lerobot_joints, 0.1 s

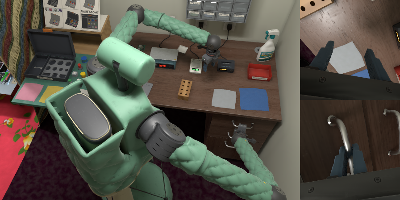R joints 47 53 -91 99 -20 -28 -8, 756 -242 49, 76 34 -55, -43 -37 -82, 12. L joints 83 40 -93 106 82 -84 -22, 744 115 354, 0 0 -100, 100 0 0, 60. Torso joints 698. Base. Camera -247 -638 1673, 33 49 -81, 78 -62 -5
{"right_j1.pos": 46.6, "right_j2.pos": 52.6, "right_j3.pos": -91.5, "right_j4.pos": 99.3, "right_j5.pos": -19.6, "right_j6.pos": -28.4, "right_j7.pos": -8.4, "right_grip.pos": 10, "left_j1.pos": 83.2, "left_j2.pos": 39.6, "left_j3.pos": -93.3, "left_j4.pos": 106.5, "left_j5.pos": 82.1, "left_j6.pos": -83.9, "left_j7.pos": -22.4, "left_grip.pos": 55, "t1.pos": 697.6, "forward.pos": 0.0, "left.pos": 0.0, "turn_left.pos": 0.0}

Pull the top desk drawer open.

{"right_j1.pos": 46.1, "right_j2.pos": 53.4, "right_j3.pos": -91.3, "right_j4.pos": 100.1, "right_j5.pos": -20.5, "right_j6.pos": -28.3, "right_j7.pos": -8.5, "right_grip.pos": 0, "left_j1.pos": 83.2, "left_j2.pos": 39.6, "left_j3.pos": -93.3, "left_j4.pos": 106.5, "left_j5.pos": 82.1, "left_j6.pos": -83.9, "left_j7.pos": -22.3, "left_grip.pos": 55, "t1.pos": 698.0, "forward.pos": -0.1, "left.pos": -0.1, "turn_left.pos": 0.0}
